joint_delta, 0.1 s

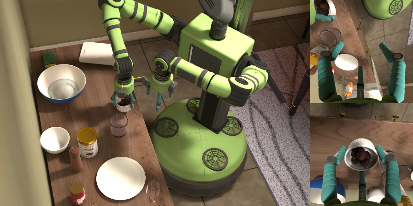R joints -44 136 38 122 111 -61 59, 399 -211 70, 0 0 -100, 0 100 0, 75. L joints 119 11 -91 95 -62 90 -34, 393 -35 215, 1 -3 -100, -89 46 -2, 90. Torso joints 460. Camera 1333 575 1560, -53 -35 -77, -61 79 6

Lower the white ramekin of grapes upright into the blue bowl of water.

R569449504450557404403491
